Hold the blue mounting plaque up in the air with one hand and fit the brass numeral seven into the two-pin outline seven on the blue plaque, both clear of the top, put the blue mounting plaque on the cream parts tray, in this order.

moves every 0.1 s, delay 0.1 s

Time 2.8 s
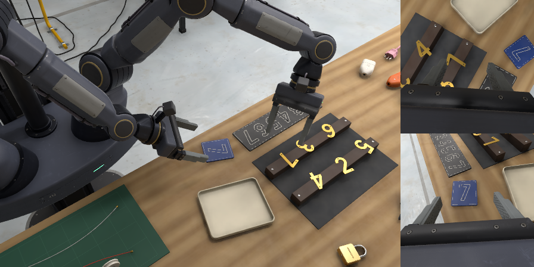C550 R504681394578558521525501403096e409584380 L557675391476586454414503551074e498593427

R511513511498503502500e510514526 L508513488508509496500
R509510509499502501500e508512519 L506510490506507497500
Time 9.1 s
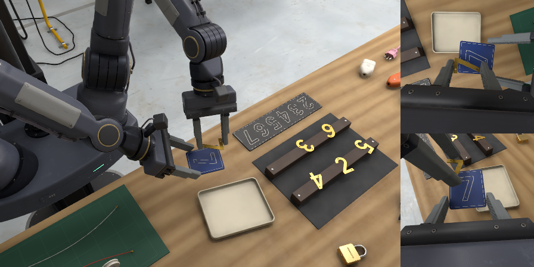C550 R499668370577562516520500402069e398577358 L509660375509591460402500479049e461574455

R499502501500499504500 L492506491493500499500
R499500500500500504500 L490508490493500499500
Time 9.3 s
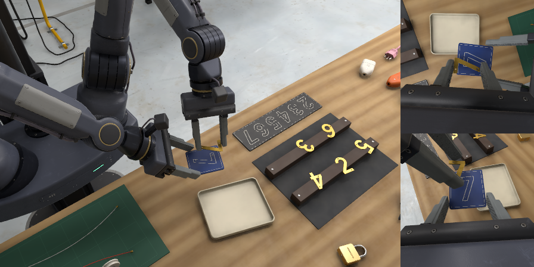C550 R499668370575564516520500402069e397579350 L508661373509589456402500479049e460574455

R499498498499500504500e499516455 L491508491493500499500
R499496500499500504500e500516462 L493506494495500499500
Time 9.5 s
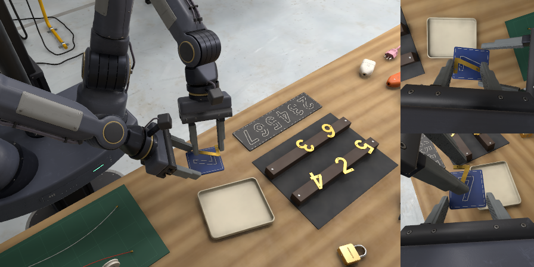C550 R499669370573566516520501402069e397580345 L506662371510587452402499479049e460574455

R499498500500500504500 L496505497497500500500
R499499501500499503500 L497504499
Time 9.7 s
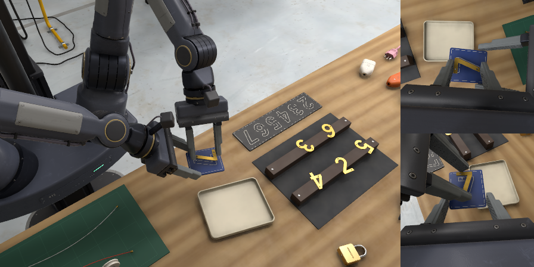C550 R499668369571569515520500402069e397583337 L505664370510585449402499479049e460574455

hold
L499500501
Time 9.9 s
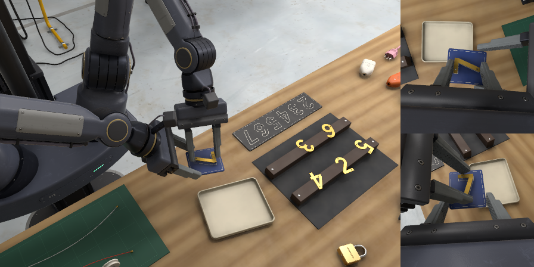C550 R499668369569570515521501402069e398585333 L505665370510585448402498479049e461574454

hold
hold
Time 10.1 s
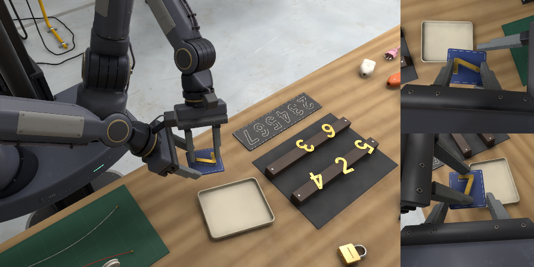C550 R499668369569571515521501402069e398586333 L505665370510585448402498479049e461574454

L499500500500499499500
L499500500499499498500
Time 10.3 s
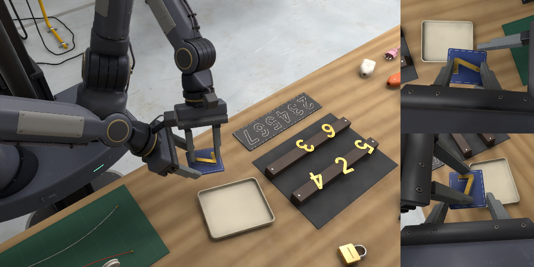C550 R499668370569571515521501402069e398585333 L505665370510585448402498479049e461574454

L498501500
L498502500
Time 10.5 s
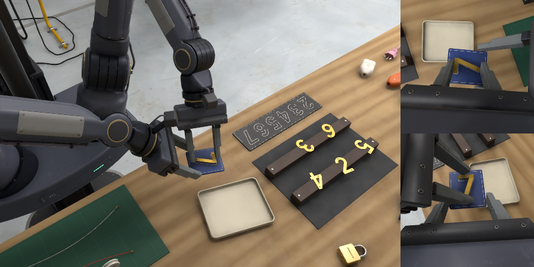C550 R499668370569571515521501402069e398585333 L505666370512584447402500478049e461574455

L499503500
L499503500
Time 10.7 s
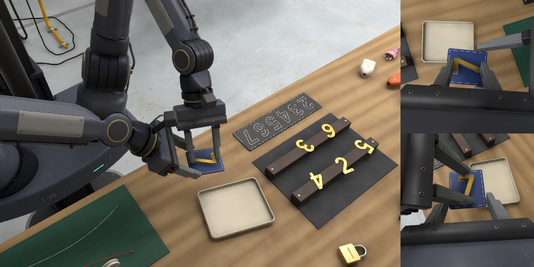C550 R499668370569571515521501402069e398585333 L505666370512584447402500478049e461574454

hold
hold
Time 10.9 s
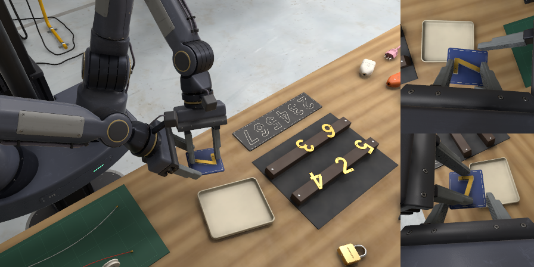C550 R499668370569571515521501402069e398585333 L505667370512584448402500478049e461574454

hold
L499500500
L499501500
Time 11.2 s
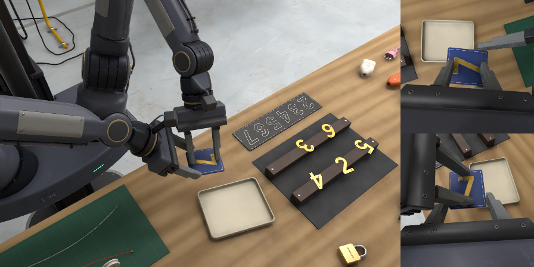C550 R499668370569571515521501402069e398585333 L505667370512584448402500478049e461574454

hold
hold
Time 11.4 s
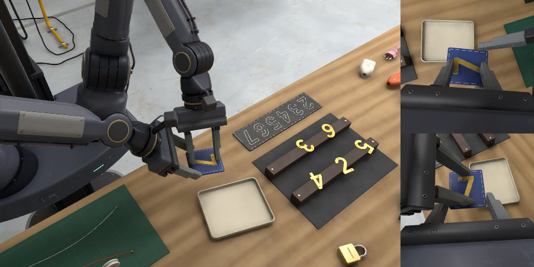C550 R499668370569571515521501402069e398586333 L505668370512584447402500478049e461574453

hold
L499500500500500500510
L499500500500500500507
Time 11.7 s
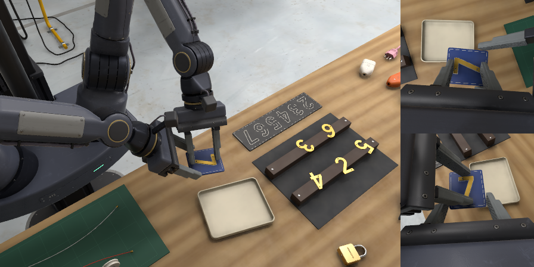C550 R499668370569571515521501402069e398586333 L505668370512584447402500478049e461574453

hold
hold
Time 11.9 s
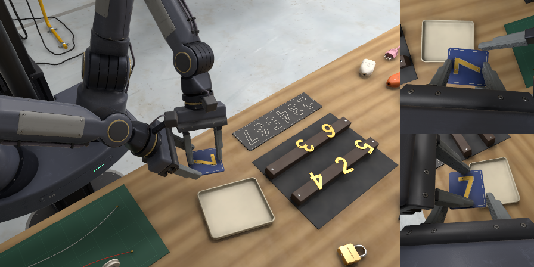C550 R499668370569571515521501402069e398586333 L505668370512584447402500478058e461574453

hold
hold
hold
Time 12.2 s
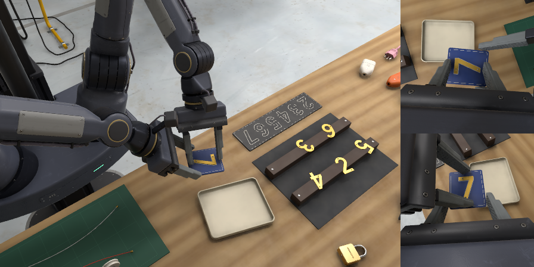C550 R499668370569571515521501402069e398586333 L505668370512584447402500478058e461574453

hold
L498500500
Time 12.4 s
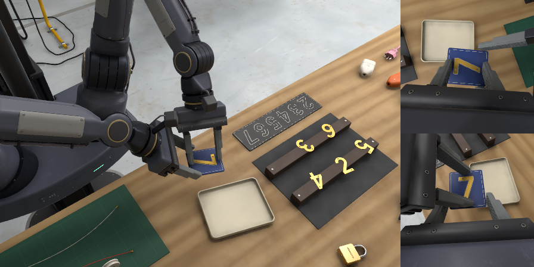C550 R499668370569571515521501402069e398586333 L505668370512584447403500478055e461574453

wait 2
L498496500
L499492501501500499500
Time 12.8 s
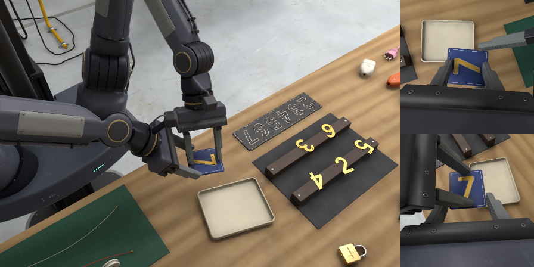C550 R499668370569571516521501402069e398586333 L505667370512584447402500478056e461574454

L503487505
L507483511
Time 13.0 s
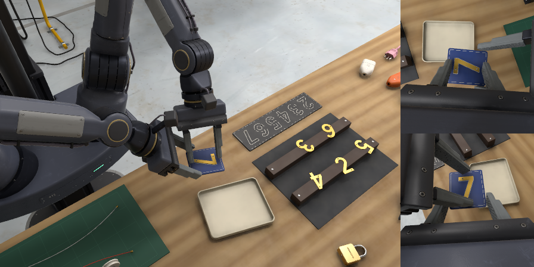C550 R499668370569570516521501402069e398585333 L506665371512585448402501478056e460574456

L511481521503499499500
R499500500 L514481530506497498500
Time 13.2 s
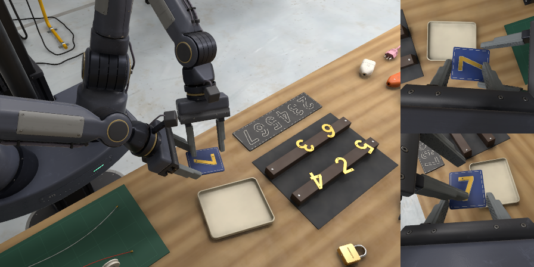C550 R499668370569571516521501402069e398585333 L507662373512585448402501478056e460575458

R503503496500501500500 L514484538510496496500
R508506492 L513486543512495495500
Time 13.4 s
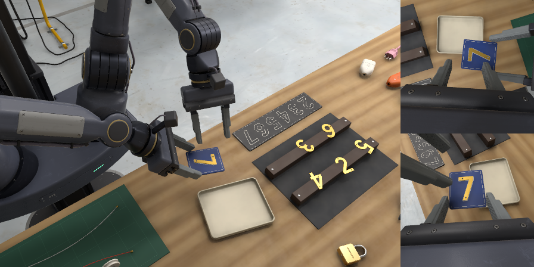C550 R500668369569571515520501402069e398586333 L511657383516588456403505475056e457577466

R513510487500501500500 L514487546514495494500
R516512484499501500500 L514486548514494494500
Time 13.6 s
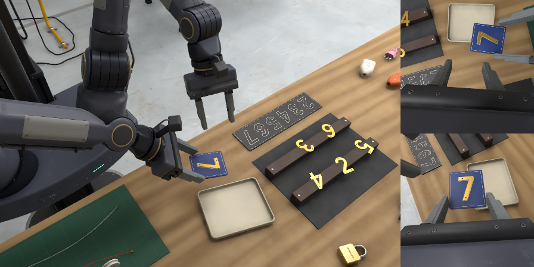C550 R502670367569571515520501402069e400587332 L514655390520590462404510473056e455577469

R519515482499501500500 L513487547514494494500e490507517
R521517480499502500500 L512487547514495494500
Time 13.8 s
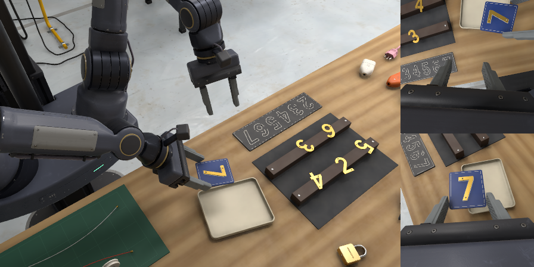C550 R506673364569571514519500402069e403590330 L517652400526593473406517470056e452579472

R520518481 L509489537512496496500
R518518482 L506492527509496497500
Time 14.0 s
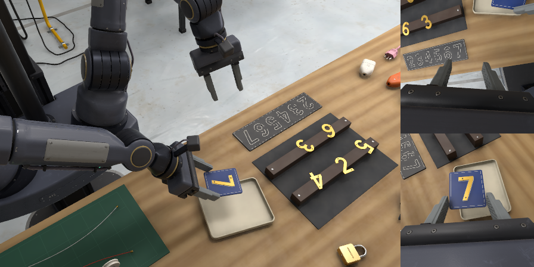C550 R511677359569571513518500402069e407594328 L520650410530594483408524469056e450580476

R514517486500501499500 L503495514505498498500
R510515490
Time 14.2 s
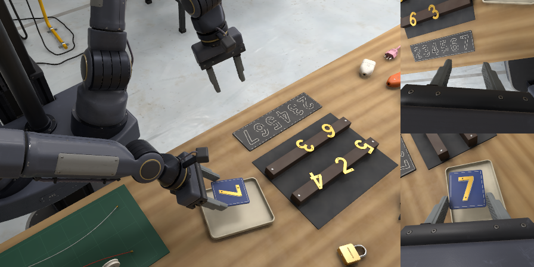C550 R516683355569571512517500401069e412601325 L521648415532594489409527468056e448581477

R507512494
R504508495
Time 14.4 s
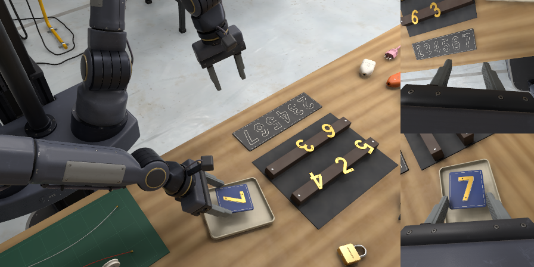C550 R518685354569571512517500401069e413602325 L521648415532594489409528468056e448581477

R501504498
hold
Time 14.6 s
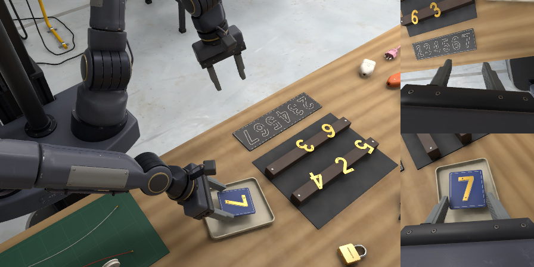C550 R518687353569571512517500401069e414604325 L521648415532594489409528468056e448581477

hold
hold
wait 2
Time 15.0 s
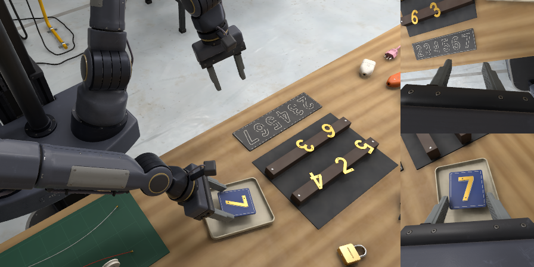C550 R519687353569571512517500401069e415604325 L521648415532594489409528468056e448581477

L498500500
hold
hold
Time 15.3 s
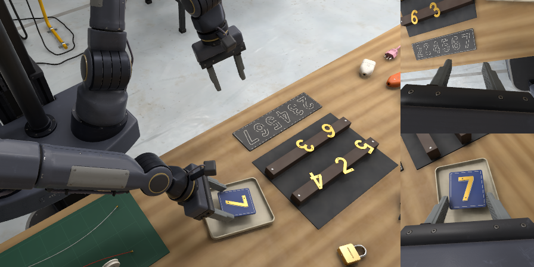C550 R519687353569571512517500401069e415604325 L521649415532594489409528468056e448581477

L499499500
hold
R499501499
R499504499
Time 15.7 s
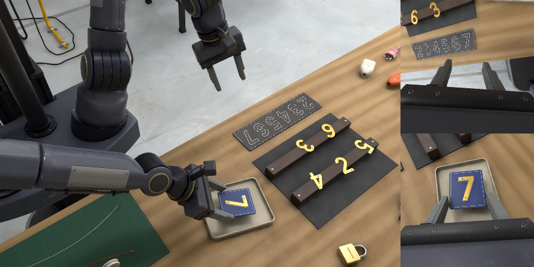C550 R519687353569571512517500401069e415604325 L521649415532594489409528468056e448581477

R500507498
R500508499499501499500
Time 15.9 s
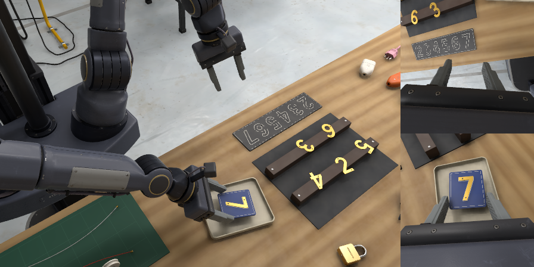C550 R519688353569571512517500401069e415604325 L521649415532594489409528468056e448581477

R499508499
R498507500
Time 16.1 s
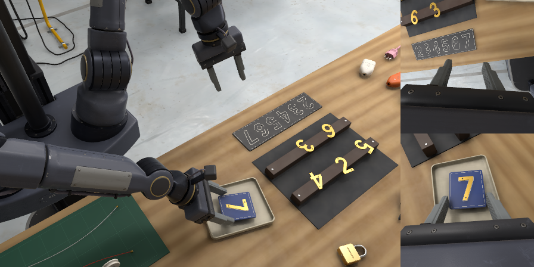C550 R519691352570571511516499401069e417604328 L521649415532594489409528468056e448581477

R498507500
R499505500
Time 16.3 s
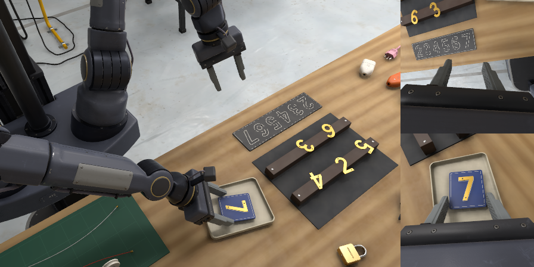C550 R519692352570571511516499401069e417604328 L521649415532594489409528468056e448581477

R499502500
hold
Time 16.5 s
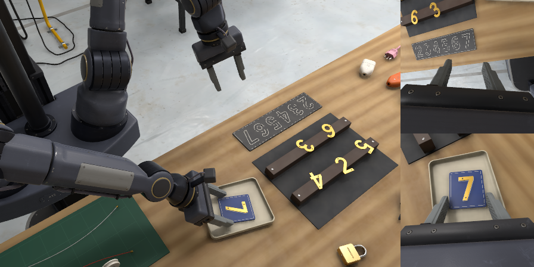C550 R519693352570571511516499401069e418604329 L521649415532594489409528468056e448581477

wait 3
R498500500
hold
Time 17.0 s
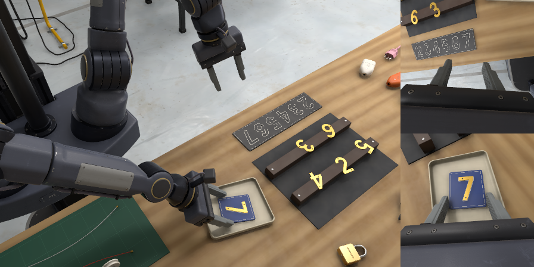C550 R519693352570571511516499401069e418604329 L521649415532594489409528468056e448581477

hold
R499501500500500500510
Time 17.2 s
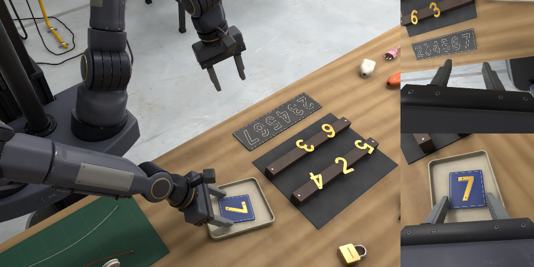C550 R519693352570570511516499401069e418604330 L521649415532594489409528468056e448581477

hold
hold
hold
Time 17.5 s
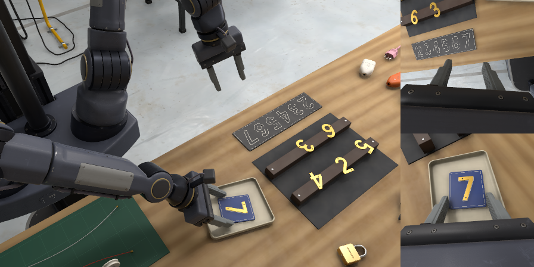C550 R519693352570570511516499401078e418604329 L521649415532594489409528468056e448580477

R498500500
R498495500
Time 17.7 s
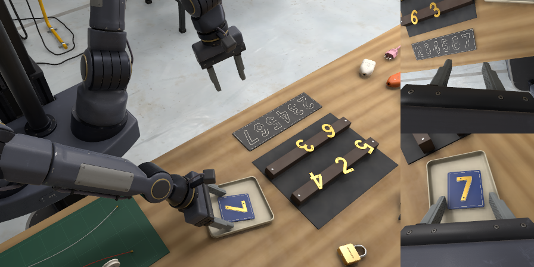C550 R519693352570570511516499401079e418604329 L521649415532594489409528468056e448580477

R498490500499500501500
R498482500499500503500
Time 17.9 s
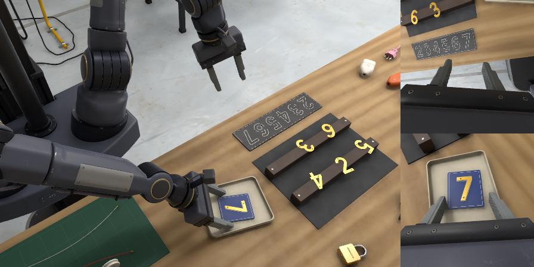C550 R519693352570571511516499401079e418604329 L521649415532594489409528468056e448581477

R496476499499500506500
R492471498499500510500
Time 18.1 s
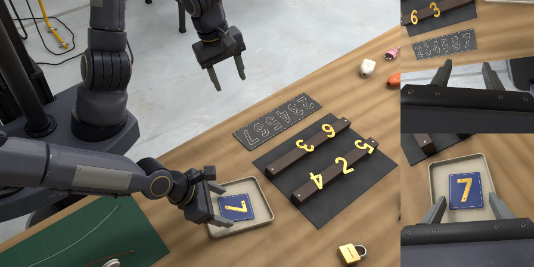C550 R519690352569572510516499401079e416604326 L521649415532594489409528468056e448581477

R489469499499500514500
R487468500498500515500
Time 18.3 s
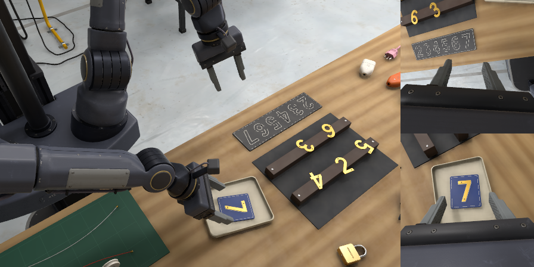C550 R517684351563577509516499401079e413605322 L521649415532594489409528468056e448581477

R487469499498499515500
R489474500499499513500
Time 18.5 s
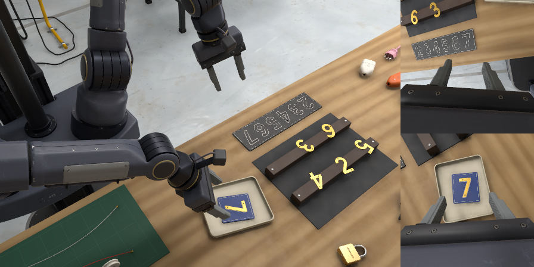C550 R515677351554584508516500401079e412604322 L521649415532594489409528468056e448581477

R492481499499500510500
R495489500
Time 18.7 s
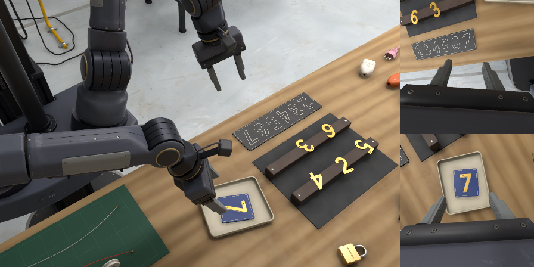C550 R512670351544589508517501401079e413603323 L521649415532594489409528468056e448581477

R498496500499500502500
hold
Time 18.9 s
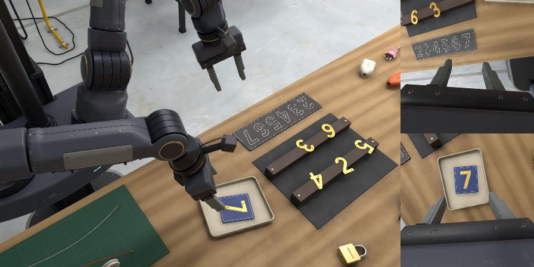C550 R511668351542591507517500401079e413603324 L521649415532594489409528468056e448581477

R499500500
hold
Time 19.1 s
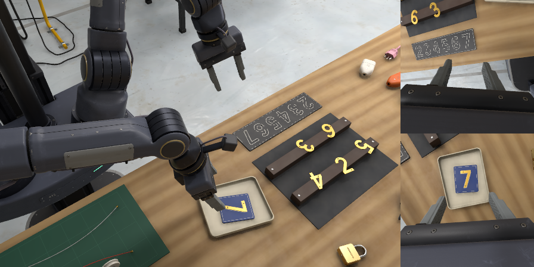C550 R512669351541591507517500401079e413603324 L521649415532594489409528468056e448581477

hold
hold
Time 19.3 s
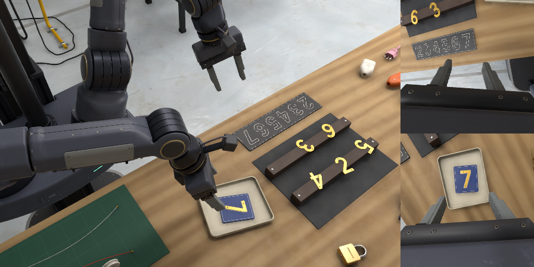C550 R512669351541591507517500401079e413603324 L521649415532594489409528468056e448581477

hold
hold
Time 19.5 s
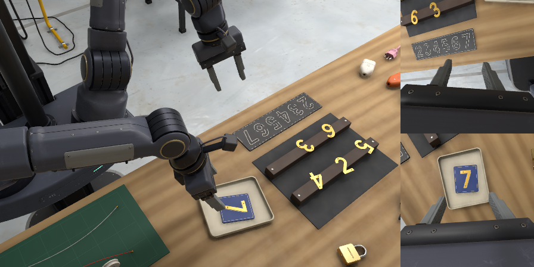C550 R512669351541591507517500401079e413603324 L521649415532594489409528468056e448581477

hold
hold
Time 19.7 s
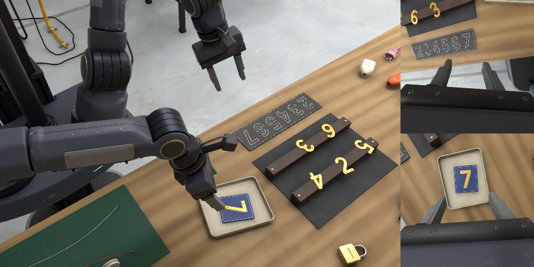C550 R512669351541591507517500401079e413603324 L521649415532594489409528468056e448581477

hold
hold
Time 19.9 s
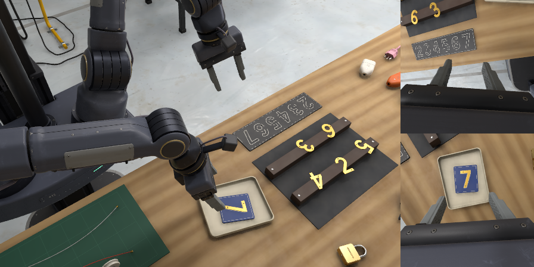C550 R512669351541591507517500401079e413603324 L521649415532594489409528468056e448581477

done
